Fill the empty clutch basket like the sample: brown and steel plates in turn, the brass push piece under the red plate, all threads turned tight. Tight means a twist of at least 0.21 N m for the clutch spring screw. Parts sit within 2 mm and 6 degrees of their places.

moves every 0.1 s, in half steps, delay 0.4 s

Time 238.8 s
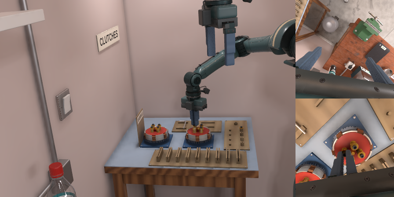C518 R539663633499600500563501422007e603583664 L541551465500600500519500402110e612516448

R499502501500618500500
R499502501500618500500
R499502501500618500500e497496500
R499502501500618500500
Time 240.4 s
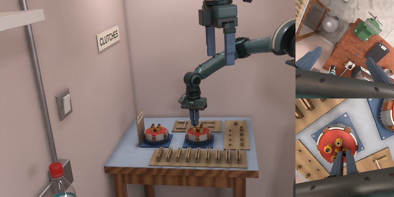C518 R539663633499600500413499549008e603585664 L541551465500600500519500402110e612516449

R500500500500500500510
R500500500500500500505
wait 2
R500500500500498500500
R506488503500490500500
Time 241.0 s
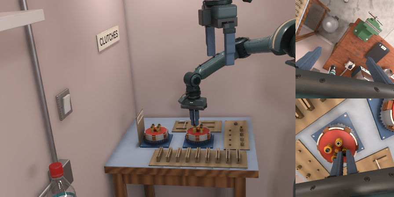C518 R539663633499600500413499550013e603585664 L541551465500600500519500402110e612516449

R514476504500478500507
R532474509500450500500
R550482514500420500500
R563492516500404500500
R569498516500400500500
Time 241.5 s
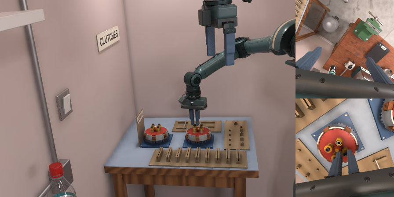C518 R540661633499600500409499542018e605583665 L541551465500600500519500402110e612516449

R570504518500400500500
R573510518499400499500
R573516515499400499500
R576520515500398500500
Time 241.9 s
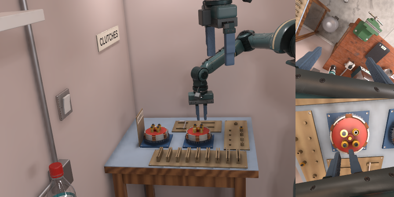C518 R553658636498600500403498477020e614574669 L541551465500600500519500402110e612516449

R576524515500398500500
R574528516500400500500
R574532516500400500500e524474500
R573532515500402500500e517480498
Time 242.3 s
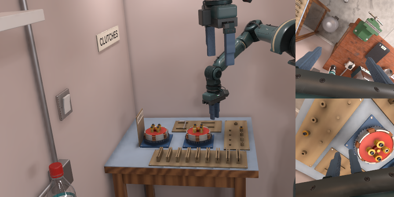C518 R569661640498600500446499416020e623564671 L541551465500600500519500402110e612516449

R565530512500408500500
R556526511501418499500
R541518509500436500500
R527512506500456500500
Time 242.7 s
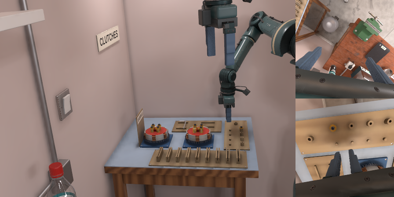C518 R585668643498600500518500402020e628558671 L541551465500600500519500402110e612516449

R515506502500478500500
R504502499500494500500
hold
hold
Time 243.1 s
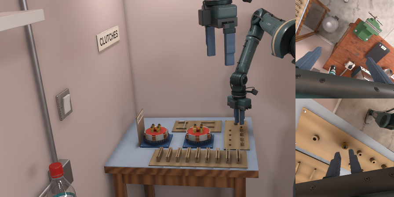C518 R594672645498600500560501420020e628555671 L541551465500600500519500402110e612516449

R499514501
R497528503
R499524501
R500510500500500500479
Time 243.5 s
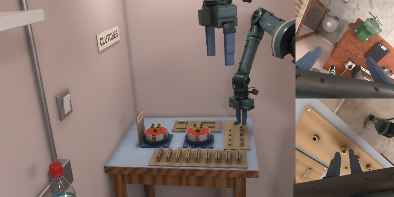C518 R595673645498600500565501424020e628555671 L541551465500600500519500402110e612516449

hold
R500500500
hold
R499496501
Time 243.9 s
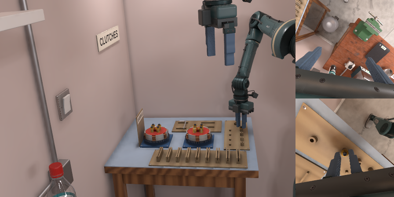C518 R595677645498600500565501424017e626558671 L541551465500600500518499402110e612516449

R499480501500498500500
R494460497500492500500
R476448492500466500500
R455446484500438500500
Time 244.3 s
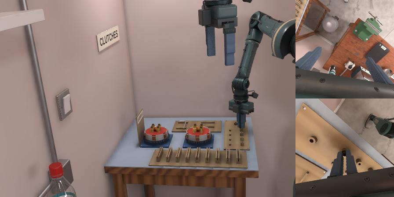C518 R595676645498600500565501424008e626558671 L541551465500600500519500402110e612516449

R439448480501418499500
R430452477500406500500
R426460475500400500500
R425468474500398500500
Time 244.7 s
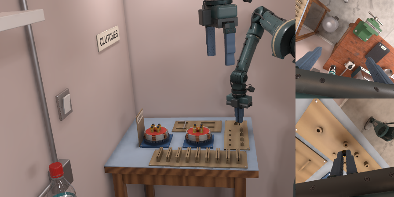C518 R589666644498600500582501443008e628552670 L541551465500600500519500402110e612516449

R422474474500398500500
R422480474500398503500
R423486475500398503500
R422492474500398500500
